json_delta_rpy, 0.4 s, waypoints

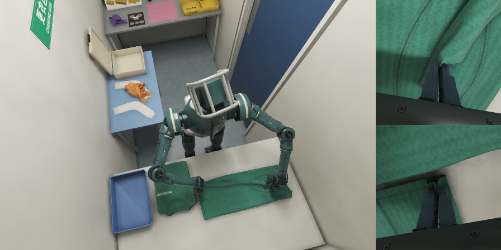R 411 -139 36, 0 0 -100, -100 1 0, 4. L 508 368 43, -1 0 -100, -100 0 1, 4. Base. Camera 532 -202 1505, -39 6 -92, 22 97 -3

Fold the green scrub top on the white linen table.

{"right": {"position": {"x": -0.3, "y": 0.3, "z": -0.6}, "grip": 0.06}, "left": {"position": {"x": -0.1, "y": 0.2, "z": -1.8}, "rotation": {"roll": 0.1, "pitch": -0.2, "yaw": 0.0}, "grip": 0.06}, "base": {"forward": 0.1, "left": 0.0, "turn_left": 0.0}}
